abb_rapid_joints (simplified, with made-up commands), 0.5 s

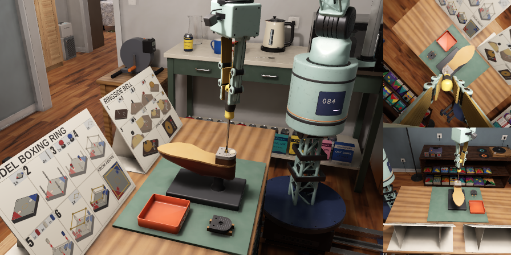R joints 41 41 82 0 58 -150, 697 -572 1171, 0 0 -100, -94 -34 0, 32. Torso joints 229. Base. Camera 1602 -733 1505, -90 5 -43, 6 100 1
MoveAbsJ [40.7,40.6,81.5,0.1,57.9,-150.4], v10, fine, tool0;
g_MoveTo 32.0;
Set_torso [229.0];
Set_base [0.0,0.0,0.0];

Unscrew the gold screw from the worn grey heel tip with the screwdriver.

MoveAbsJ [40.7,40.5,81.7,0.2,57.7,-103.9], v10, fine, tool0;
g_MoveTo 0.0;
Set_base [0.0,0.1,0.0];
